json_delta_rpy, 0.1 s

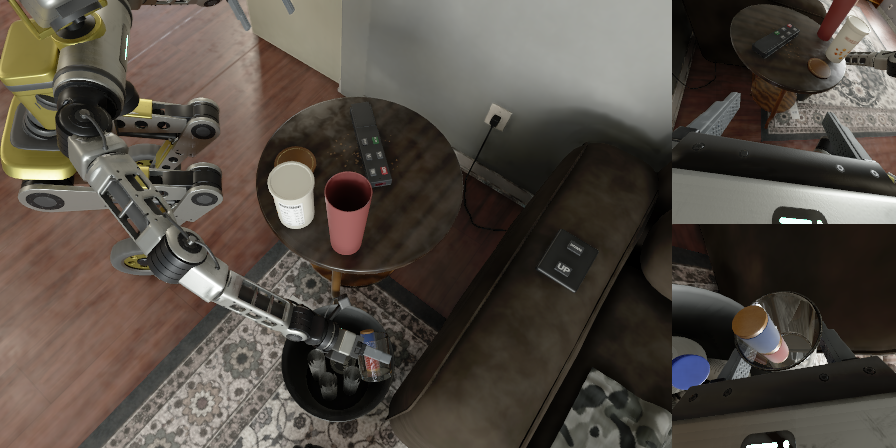R 562 -649 399, 79 -34 -51, 37 -40 84, 76. L 422 84 745, 36 -77 -53, -87 -48 11, 110. Camera 444 -819 1430, 7 45 -89, 99 -15 0

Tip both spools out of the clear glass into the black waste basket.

{"right": {"position": {"x": 0.9, "y": -0.6, "z": -0.3}, "rotation": {"roll": -3.2, "pitch": 0.8, "yaw": 1.7}, "grip": 0.63}}
